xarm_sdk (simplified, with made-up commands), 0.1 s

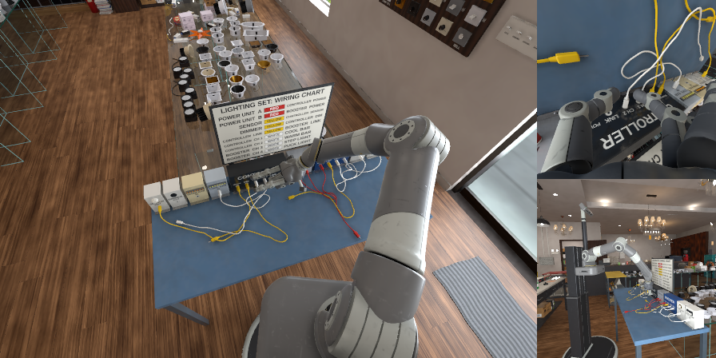R 629 188 73, -6 58 -82, -42 73 54, 22, tips 0 -23 176, 30 125 156, 0 22 178, -30 122 160. Base. Head 5 54. Camera 12 162 970, 59 5 -81, 9 -100 0
arm.set_servo_cartesian([628.7, 187.7, 72.6, 146.3, 11.4, -157.8])
arm.set_gripper_position(122)
arm.move_thumb(0.0, -23.3, 175.8)
arm.move_index(30.3, 125.0, 156.4)
arm.move_middle(0.0, 21.8, 177.6)
arm.move_ring(-30.3, 121.9, 159.5)
base.move(0.0, 0.0, 0.0)
head.move(5.1, 54.1)

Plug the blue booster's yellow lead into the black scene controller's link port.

arm.set_servo_cartesian([619.2, 172.1, 78.1, 150.3, 10.3, -146.5])
arm.set_gripper_position(127)
arm.move_thumb(0.0, -23.8, 176.0)
arm.move_index(30.3, 125.7, 155.7)
arm.move_middle(0.0, 22.4, 177.5)
arm.move_ring(-30.3, 125.9, 156.6)
